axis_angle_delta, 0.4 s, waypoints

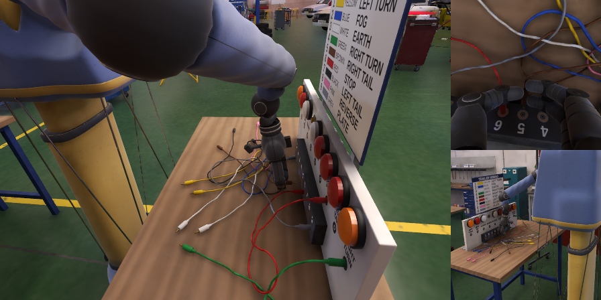R 678 -197 45, 22 -6 -97, -3 100 -6, 3, tips 0 -15 160, 15 8 160, -15 12 161. Base. Camera 624 -799 538, -16 83 -53, 99 16 -6

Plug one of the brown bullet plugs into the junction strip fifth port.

position: 1.4 0.0 0.3; rotation: -0.30 -0.95 0.04 0.7; gripper: 0.0; thumb: 0.0 0.5 -0.3; index: 0.0 -0.1 0.0; middle: 0.0 -0.6 -0.3
base: 0.0 0.0 0.0
